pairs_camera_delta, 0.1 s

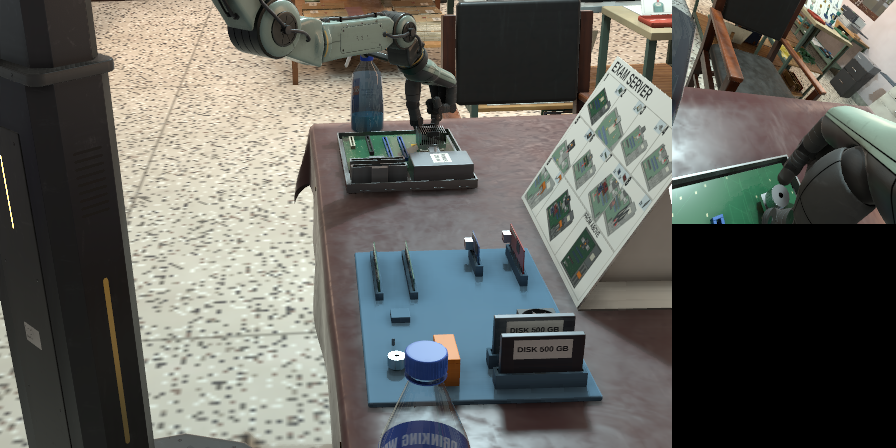R 197 -214 1936, 4 91 42, 71 -32 63, 15, tips 19 32 148, 20 80 150, 8 52 89, -13 48 80. Base. Camera 1398, -2 -92 -40

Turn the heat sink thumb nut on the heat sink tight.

position x=+0 y=+0 z=+0 rotation rx=+0.1 ry=-0.3 rz=+0.0 grip=+1 thumb thumb_x=+0 thumb_y=+1 thumb_z=+0 index index_x=+0 index_y=+0 index_z=+0 middle middle_x=+0 middle_y=+0 middle_z=+0 ring ring_x=+0 ring_y=+0 ring_z=+0 | base forward=+0 left=+0 turn_left=+0.0
